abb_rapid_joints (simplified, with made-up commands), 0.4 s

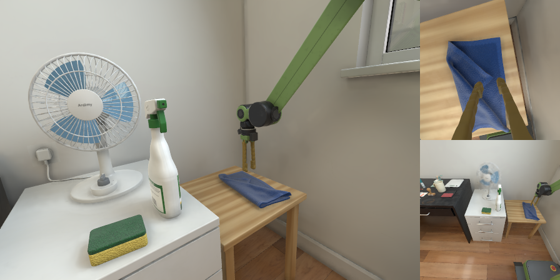R joints 2 58 139 0 90 1, 862 -25 76, -1 0 -100, -5 -100 0, 34. Torso joints 49. Camera 264 587 422, 81 -54 -23, -57 -82 -6
MoveAbsJ [1.8,57.7,139.1,0.1,89.9,1.2], v10, fine, tool0;
g_MoveTo 33.7;
Set_torso [49.0];

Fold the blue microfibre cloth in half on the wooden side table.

MoveAbsJ [1.5,59.0,137.5,-0.3,89.4,3.9], v50, fine, tool0;
